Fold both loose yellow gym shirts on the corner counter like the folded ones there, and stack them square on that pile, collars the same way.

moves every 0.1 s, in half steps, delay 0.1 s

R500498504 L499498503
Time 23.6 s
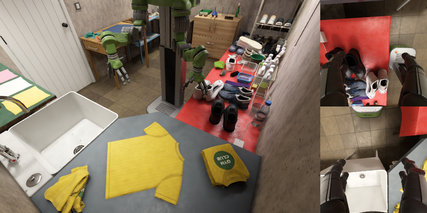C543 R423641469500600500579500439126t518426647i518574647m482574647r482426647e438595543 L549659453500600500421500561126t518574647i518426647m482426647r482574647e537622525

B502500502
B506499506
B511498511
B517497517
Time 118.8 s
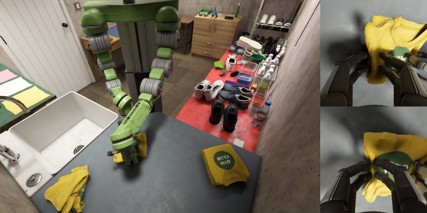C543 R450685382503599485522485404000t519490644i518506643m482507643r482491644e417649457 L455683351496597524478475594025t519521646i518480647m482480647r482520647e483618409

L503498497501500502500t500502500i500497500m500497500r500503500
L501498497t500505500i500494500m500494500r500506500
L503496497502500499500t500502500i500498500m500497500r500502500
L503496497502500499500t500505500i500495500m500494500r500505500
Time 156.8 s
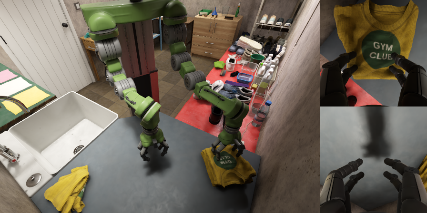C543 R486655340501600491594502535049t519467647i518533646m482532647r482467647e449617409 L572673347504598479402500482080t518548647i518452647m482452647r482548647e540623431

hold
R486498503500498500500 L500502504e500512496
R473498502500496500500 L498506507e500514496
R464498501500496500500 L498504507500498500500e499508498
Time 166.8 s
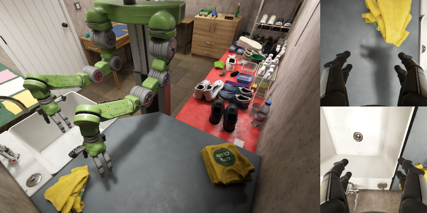C543 R355655383494599489587500451118t519432647i518566647m482566647r482433648e391623454 L424656329486597483424500565118t518568648i518433648m482434648r482566648e470624401

R523500465494504500500t500503499i500497499m500497499r500502499 L487500488493498505500t500499499i500499499m500499499r500501499
R523498465494504500500t500503500i500496500m500496500r500504500 L486500486493498505500t500496499i500500498m500500498r500500498
R523498465494504500500t500504500i500495500m500496500r500504500 L485500484493498505500i500498498m500498498r500502498
R519498465494506500500t500504500i500495500m500495500r500504500 L483500485493498505500t500497499i500501499m500502499r500498499
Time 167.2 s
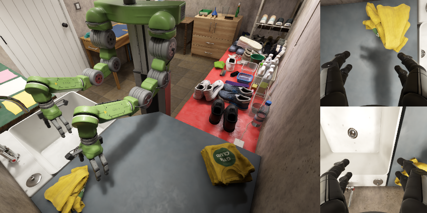C543 R359655375493599485586498449109t519437647i518562647m482562647r482437647e392625450 L421656325483596478423501563110t518562647i518436647m482437647r482563647e469625400

R517498466494506500500t500503500i500496500m500496500r500504500 L483500485491498505500t500497500i500503500m500504500r500496500
R515498466494504502500t500503500i500495500m500495500r500504500 L483500485492498507500t500496500i500504500m500504500r500496500
R513498467494504502500t500503500m500496500r500504500 L483500483492498507500i500504500m500504500r500496500
R510498466494504500500t500503500i500495500m500495500r500504500 L483502483491498505500i500504500m500504500r500496500
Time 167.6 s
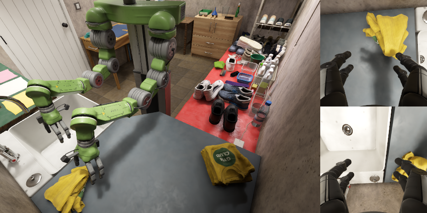C543 R362655368492598482584497446100t519441647i518557647m482557647r482441647e392625446 L417656322480594474422500562103t518559647i518440647m482441647r482559647e468626400

R510500466494504500500t500503500i500496500m500496500r500505500 L483502483491498505500t500498500i500504500m500504500r500496500
R509500467494504502500t500503500i500495500m500495500r500505500 L481502484492498507500t500498500i500504500m500504500r500496500
R509502467493502503500t500504500i500496500m500495500r500505500 L483502483492498507500t500497500i500504500m500504500r500495500
R509502467493502503500t500504500i500495500m500495500r500505500 L482500481491496505500t500492500i500504500m500504500r500495500
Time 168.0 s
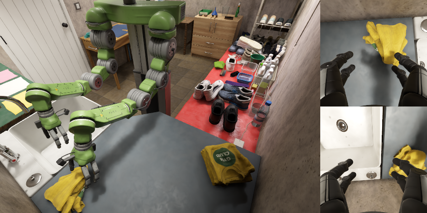C543 R364656359490597478582496443090t519445647i518551647m482551646r482448647e393626440 L412657317475591467421501561094t518556647i518445647m482446647r482554647e467627399

R509502469493504503500t500504500i500496500m500496500r500505500 L482500481491496505500t500496500i500504500m500504500r500495500
R509504469494504502500t500508500i500495500m500495500r500505500 L483500483491498505500t500493500i500504500m500504500r500495500
R507504469494504502500t500504500i500495500m500496500r500505500 L483502485491498505500t500499500i500505500m500504500r500495500
R507504469493504503500t500507500i500495500m500495500r500505500 L481500484492498507500t500494500m500505500r500495500
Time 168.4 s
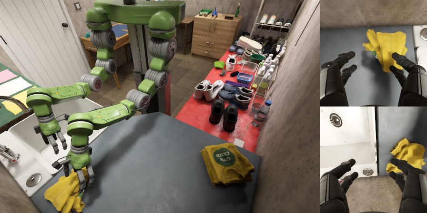C543 R366657351488596475581495441077t519453647i518546646m482546646r482453647e393626436 L408658312473588461419501559082t518548647i518450647m482451647r482548647e465627398

R507506469493504503500t500502500i500495500m500495500r500505500 L483500483492498507500t500499500i500505500m500505500r500495500
R509508469493502503500t500507500i500495500m500495500r500505500 L483500485493498505500t500493500i500504500m500505500r500495500
R507506469493502503500t500503500i500496500m500496500r500505500 L483502485493498505500t500498500i500505500m500505500r500495500
R507508469494504502500t500505500i500495500m500495500r500505500 L484502487491498505500t500493500i500505500m500505500r500495500
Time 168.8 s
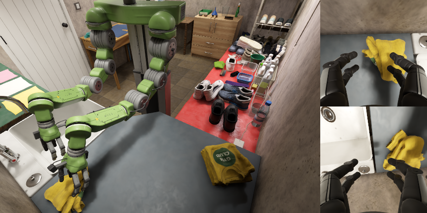C543 R367659345485595471580494440067t519458647i518541646m482541646r482459647e394626434 L404658308470585457418501558073t518544647i518454647m482456647r482543647e464627397

R508508471494504502500t500505500i500496500m500495500r500505500 L484502487493498505500t500496500i500505500m500505500r500495500
R508508471493504503500t500505500i500495500m500495500r500505500 L486498486493498505500t500496500i500505500m500505500r500495500
R506510472493504503500t500505500i500496500m500496500r500505500 L487498488494498507500t500495500i500505500m500505500r500496500
R506510472494502502500t500505500i500495500m500495500r500505500 L489500489493498505500t500495500i500505500m500505500r500495500
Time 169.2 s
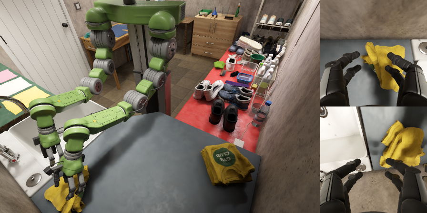C543 R368661338483593468578493438056t519463647i518536647m482535646r482464647e395626430 L401659305468582453418500557062t518539647i518460647m482461647r482537647e463627396

R506508472494502502500t500505500i500495500m500495500r500505500 L490500491495498504500t500495500i500505500m500505500r500496500
R507510474493504503500t500505500i500495500m500495500r500505500 L490500491495498504500t500495500i500505500m500505500r500495500
R507512474493504503500r500504499 L491500493t500496500i500505500m500505500
R505508481t500509498i500487497m500487497r500513497 L494500496496500501500t500496499i500505499m500505499r500495499
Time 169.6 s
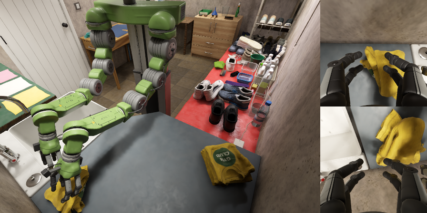C543 R369663331480591464576491436044t519470647i518530647m482530647r482470647e396625427 L398659302466579450417500555050t518532647i518466647m482467647r482532647e462627396

Rt500502500i500498500m500498500r500502500 Lt500492498i500511498m500511498r500489498
R501498502498500501500t500505499i500493499m500493499r500507499 Lt500499500i500502500m500501500r500499500
Rt500497501i500504501m500505501r500495501 Lt500502501r500503501
Rt500499501i500503501m500503501r500497501
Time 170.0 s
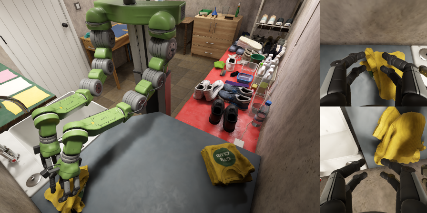C543 R370664329480591463576491436032t519475646i518523646m482523646r482477645e397625426 L398659301466579449417500556039t518527646i518473646m482473646r482526646e462627396

R493506494t500498501 L505496507
R481518479500498500500i500501500m500501500 L513492510m500499500
R475524473500496500500t500501500 L518488512
R475526473500494500500 L521484515
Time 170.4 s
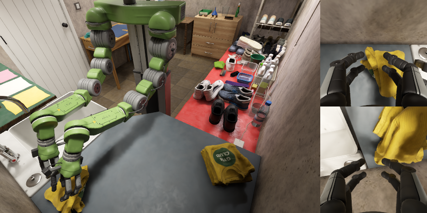C543 R367668325480591463577491437037t519473647i518526646m482527646r482473647e395623423 L400658303466579448417500556043t518530647i518471647m482471647r482530647e463629397

R478526476m500499500r500501500 L525482520
R484524481500496500500t500501500m500500501 L528482521
R488524485501494502500t500502500i500498500m500498500r500503500 L530480521
R491526488t500506498i500493498m500493498r500508498 L530480523
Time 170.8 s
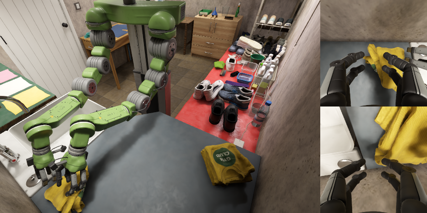C543 R363673320481591463579492439036t519474647i518526646m482527647r482474647e393619419 L405655306466579448417500555043t518530647i518471647m482470647r482530647e466631400

R493528494498498501500t499500500i500499500m500499500r500501500e496486489 L530480523e513514506
R497530497t500498501i500501501 L532480522
R497528499t500497501r500496501 L530480521
R499522498500498500500 L530480521
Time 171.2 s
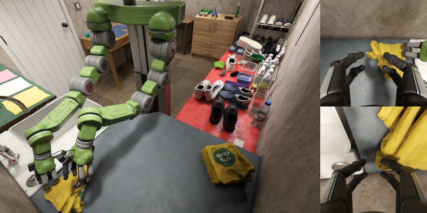C543 R361681318481591463580492440034t518475647i518525647m482525647r482476646e391615416 L412650311466578448417500555043t518530647i518471647m482470647r482530647e470634403

R502518499r500499500 L528482521
R506512498 L524482518
R511506496 L521484515
R514502497 L520488514
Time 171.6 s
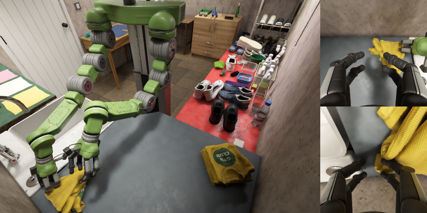C543 R362684316482591463580492441034t518475647i518525647m482525647r482475646e391611413 L417646315466578448417500556043t518530647i518470647m482470647r482530647e473635405

R513502501 L513490510
Re502484493 L505496507
hold
Rt500501500
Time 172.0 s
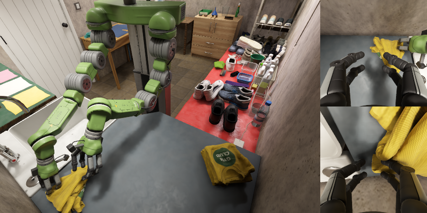C543 R364684315481591463580492441035t518474647i518525647m482525647r482475646e392607412 L419645316466579448417500556043t518530647i518470647m482470647r482530647e474635406

Rt500502500
hold
hold
R503502507497502503500
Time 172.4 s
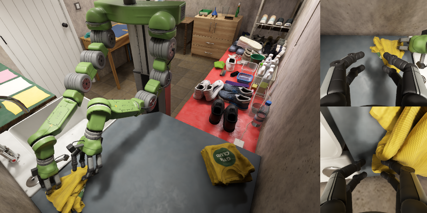C543 R364684315481591463580493441034t518475647i518525647m482525647r482475646e392607412 L419645316466579449417500556043t518530647i518470647m482470647r482530647e474635406

R504504509494502507500t501501499
R504506511493502509500 L501498502
R505508513491502510500
R505508513492502507500
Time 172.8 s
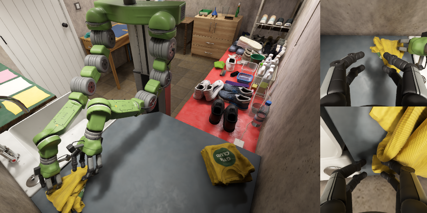C543 R364684316476588460580495440033t518476646i518525647m482525647r482475646e394615415 L419645316466579449417500555043t518530647i518470647m482470647r482530647e474635406

R504508511494502507500t501499501
hold
R503510507t500500501i500498500m500498500r500502500
R503510507500500500500t500501500i500494499m500494499r500505499
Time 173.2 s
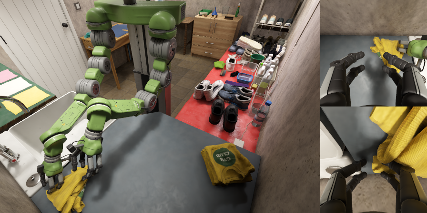C543 R364684316472585456580496440032t518477646i518525647m482525647r482475646e396622419 L419645316466579449417500555043t518530647i518470647m482470647r482530647e474635406

Rt500506499i500488497m500488497r500511497
Rt501512497i500481494m500481494r500518494
Rt501514495i500481492m500482493r500518493
Rt501497502i500508503m500508503r500492503
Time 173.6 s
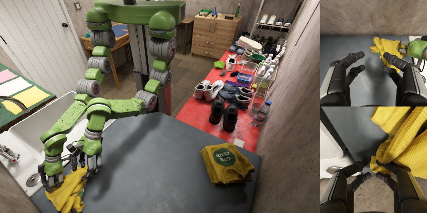C543 R364685317471585457580496440004t518487643i518507641m482507641r482492641e396622420 L419645316466579449417500556043t518530647i518470647m482470647r482530647e474635406

Rt501490504m500515505
R501504504t500489505i500513505m500512504r500489504
Rt500490504i500507502r500497501
R498508505i500503502m500501501r500499501
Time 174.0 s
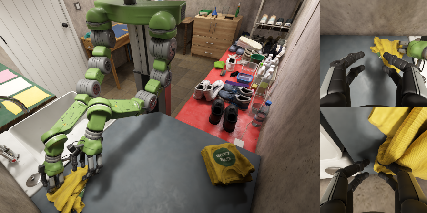C543 R365684316472585456580496440019t518484645i518518646m482520646r482480646e396622420 L420645316466579448417500555043t518530647i518470647m482470647r482530647e474635406

Rt500497502i500500501m500499500r500501500
Rt500502500i500493498m500493498r500507498
Rt500507498i500487495m500487495r500513495
Rt500508497i500485494m500486495r500514495
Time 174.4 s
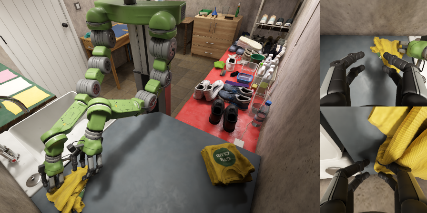C543 R365684317472586457580496440015t518485645i518516646m482516645r482484645e396622420 L419645316466579449417500555043t518530647i518470647m482470647r482530647e474635406

Rt500508497i500488495m500489496r500511496
Rt501506499i500493498
R503504503t501491505i500510506m500509505r500491505
Rt501493504i500509505m500507504r500493504
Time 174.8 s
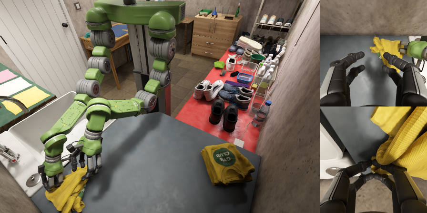C543 R364685317472586457580496440000t518491643i518504642m482507642r482493642e396622420 L419645316466579449417500556043t518530647i518470647m482470647r482530647e474635406

Rt500499501i500500501m500499501r500501501
Rt500496502i500507502m500503501r500497501
Rt500495502i500506502m500502501r500498501
Rt500498502i500501501m500501501r500500501
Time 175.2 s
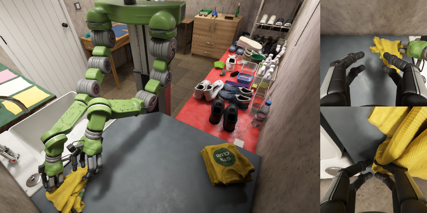C543 R365684316472585456580496440006t518489645i518511645m482512646r482487646e396622419 L419645316466579448417500555043t518530647i518470647m482470647r482530647e474635406

Rt500501500i500494499m500493498r500507498
Rt500506498i500487495m500486494r500514494
Rt500513494i500479489m500479489r500521489
R501508504t501512495i500484492m500484492r500516492
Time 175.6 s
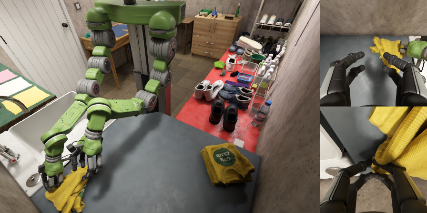C543 R365685316472586457580496440000t518492644i518503642m482506643r482494643e396622419 L419645316466579449417500556043t518530647i518470647m482470647r482530647e474635406

Rt501506498i500492497m500490496r500510496
Rt501511496i500485493m500483492r500517492
Rt501512494i500483491m500481490r500518490
Rt501520489i500474483m500472482r500528482
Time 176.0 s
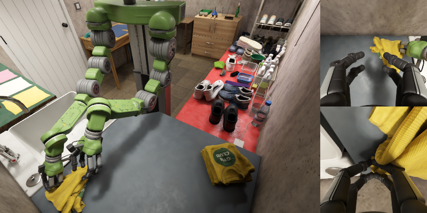C543 R365685316472585456580496440000t518492644i518502643m482505644r482495644e396622419 L419645316466579448417500556043t518530647i518470647m482470647r482530647e474635406

R501508504t501522488i500472481m500470480r500530480
Rm500470480
Ri500472481r500530480
hold
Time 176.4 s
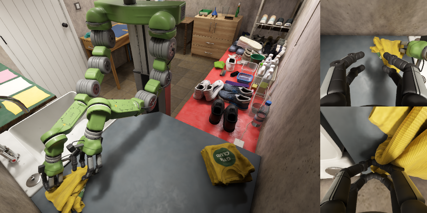C543 R365685316472585456580496440000t518492644i518502643m482505643r482495643e396622419 L419645316466579448417500556043t518530647i518470647m482470647r482530647e474635406

hold
R501502504502502499500t500520489i500475483m500473482r500528482
R501496504506504500500t500517491i500479487m500477486r500524486
R500490504507504502500t500512494i500486492m500483491r500517491
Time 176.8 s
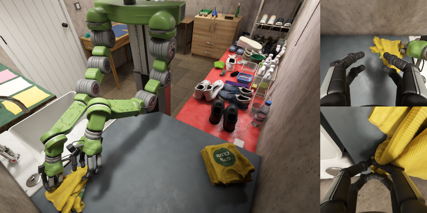C543 R365685316471586459579497439000t518492644i518502643m482505643r482495644e396620418 L419645316466579449417500555043t518530647i518470647m482470647r482530647e474635406

R500484504507504502500t501501500i500501500m500498499r500502499
Rt500494502i500512503m500509502r500491502
R501492504503502501500t500494502i500511503m500509503r500491503
R501496504t500492501i500511502m500510502r500490502
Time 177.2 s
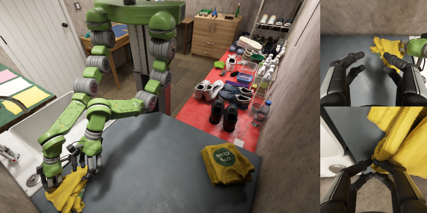C543 R365683316469588463578501437007t518488646i518511645m482511645r482489645e397616416 L419645316466579449417500555043t518530647i518470647m482470647r482530647e474635406

R501496502501500502500t500496500i500506501m500505501r500495501
R501498504501500502500t500495500i500506500m500506500r500495500
R503496503503500501500i500504500m500504500
R503496503503502501500t500495500i500505500m500505500r500495500
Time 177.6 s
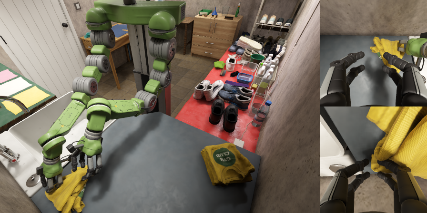C543 R365683316469588464578502437019t518482646i518517646m482517646r482483646e397615415 L419645316466579449417500555043t518530647i518470647m482470647r482530647e474635406

hold
Rt500496500i500505500m500504500r500495500
R502498506503500501500m500504500
Rt500496500i500505500m500505500r500495500
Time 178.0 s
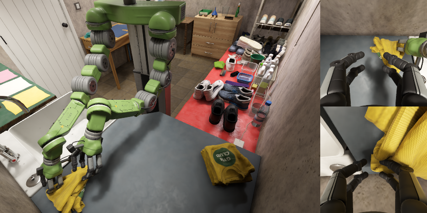C543 R365683316468588465577503436029t518477646i518522646m482522646r482478646e397612413 L419645316466579449417500555043t518530647i518470647m482470647r482530647e474635406

R501496504501502502500r500497500
R502502506
R502502506
R501506508
